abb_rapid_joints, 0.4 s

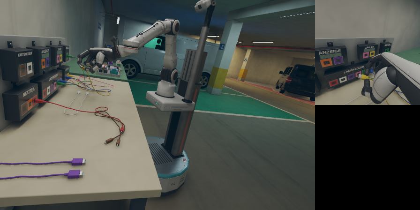R joints -26 12 110 -89 54 131, 718 145 1025, 57 13 -81, 49 -85 20, 0, tips 24 50 154, 35 80 156, 9 64 89, -15 62 79, -31 60 72. Torso joints 448. Base. Camera 827 1142 1210, -50 -80 -31, -86 47 18
MoveAbsJ [-26.2,11.5,109.6,-88.9,53.6,131.0], vmax, fine, tool0;
g_MoveTo 0.1;
Set_thumb [24.4,50.5,154.3];
Set_index [35.2,79.9,156.4];
Set_middle [9.0,63.8,88.6];
Set_ring [-14.6,61.5,79.5];
Set_little [-31.2,59.9,72.2];
Set_torso [448.0];
Set_base [0.0,0.0,0.0];

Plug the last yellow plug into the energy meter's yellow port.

MoveAbsJ [-22.7,17.9,96.9,-83.0,73.4,124.2], vmax, fine, tool0;
g_MoveTo 0.0;
Set_thumb [30.4,69.4,144.3];
Set_index [29.2,61.9,145.4];
Set_middle [9.0,63.9,88.6];
Set_ring [-15.0,61.4,78.3];
Set_little [-30.4,59.9,72.4];
Set_base [0.1,0.1,0.0];
